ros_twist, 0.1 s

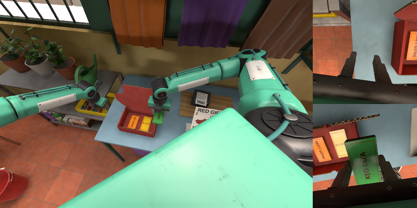R 429 -237 188, -2 -1 -100, -68 -73 1, 54. L 663 30 144, 13 -12 -98, -79 -61 -3, 35. Base. Head -30 54. Camera 120 -38 790, 51 -29 -81, -50 -87 0

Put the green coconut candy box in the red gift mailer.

right_twist: {linear: {x: 0.120, y: 0.119, z: -0.145}, angular: {x: 0.00, y: 0.00, z: 0.00}}
right_gripper: {position: 0.044}
left_twist: {linear: {x: 0.000, y: 0.000, z: 0.000}, angular: {x: 0.00, y: 0.00, z: 0.00}}
left_gripper: {position: 0.035}
cmd_vel: {linear: {x: 0.000, y: 0.000}, angular: {z: 0.00}}
head: {pan: 0.00, tilt: 0.00}
